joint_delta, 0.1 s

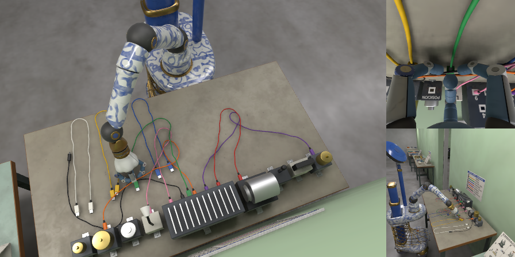R joints 44 37 2 90 41 36 -138, 573 -339 14, 55 3 -84, 35 90 27, 28, tips 0 -23 133, 20 11 132, 18 -10 95. Torso joints 402. Base. Camera 861 -229 1086, -37 16 -92, 34 94 2

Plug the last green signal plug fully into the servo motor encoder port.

R494502496489495505511500t500500500i500500500m500500500
